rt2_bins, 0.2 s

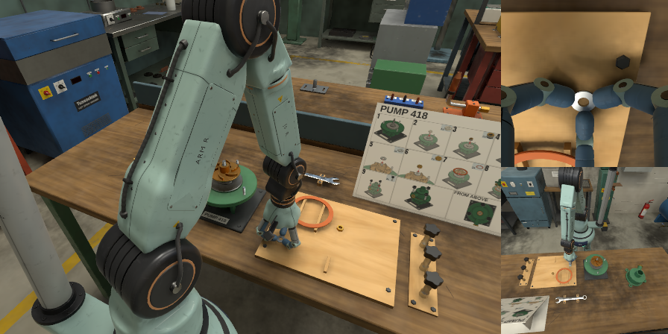R 299 -101 -1, 0 -1 -100, 49 87 0, 19, tips 0 -19 132, 15 9 132, -14 8 132. Base. Camera -199 -261 653, 71 35 -61, 43 -90 -2

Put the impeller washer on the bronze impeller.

0 128 128 128 128 128 128 249 128 128 128 128 128 128 128 128 128 128 128 128
